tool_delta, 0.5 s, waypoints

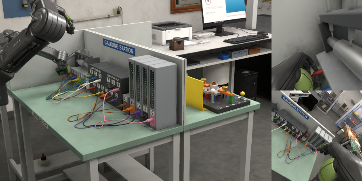R -320 270 1568, 0 100 0, 84 0 54, 96, tips 15 -12 123, 21 106 124, 4 106 125, -13 107 122, -28 104 102. L -416 673 2336, 24 92 31, 49 16 -86, 2, tips 17 -34 106, 18 -57 109, 7 -45 62, -10 -43 56, -22 -41 51. Base. Camera 710, -1 31 95, 100 3 0

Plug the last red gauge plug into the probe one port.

R499501500500500500500t500500500 L497501501501506499507t500505501i500496500m500501500r500500500l501500501 B500500499
